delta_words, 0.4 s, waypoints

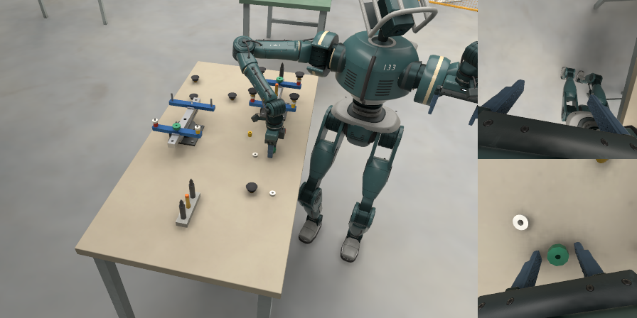R 142 1050 1219, -1 100 0, 27 1 96, 58. L 678 721 1010, 0 100 0, -87 0 49, 110. Base. Camera 1065, 0 67 74, 100 -1 0

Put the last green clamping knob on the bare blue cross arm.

R right 0 tipaway 0 close 44 L right 0
